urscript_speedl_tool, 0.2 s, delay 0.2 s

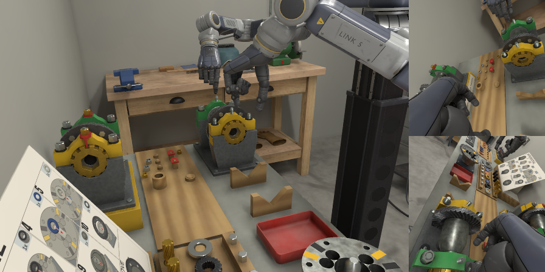R 25 280 1085, 0 100 0, -1 0 -100, 16, tips 15 25 124, 15 68 126, 6 44 74, -10 40 66, -22 39 59. L 87 216 689, 0 100 0, 73 0 -69, 27, tips 15 -17 124, 15 -76 125, 6 -43 74, -10 -40 66, -22 -39 60. Base. Camera 505, -2 39 92, 100 5 0

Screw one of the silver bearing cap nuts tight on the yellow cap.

speedl(in_tool([-0.192, 0.080, 0.084, 0.01, -0.16, -0.11]), a=5) # right
rq_move(211) # right
set_thumb([0.000, 0.000, 0.000]) # right
set_index([0.000, 0.000, 0.000]) # right
set_middle([0.000, 0.000, 0.000]) # right
set_ring([0.000, 0.000, 0.000]) # right
set_little([0.000, 0.000, 0.000]) # right
speedl(in_tool([0.001, 0.002, -0.001, 0.00, 0.00, 0.00]), a=5) # left
rq_move(183) # left
set_thumb([0.000, 0.000, 0.000]) # left
set_index([0.000, 0.000, 0.000]) # left
set_middle([0.000, 0.000, 0.000]) # left
set_ring([0.000, 0.000, 0.000]) # left
set_little([0.000, 0.000, 0.000]) # left
set_base([0.000, 0.000, 0.00])
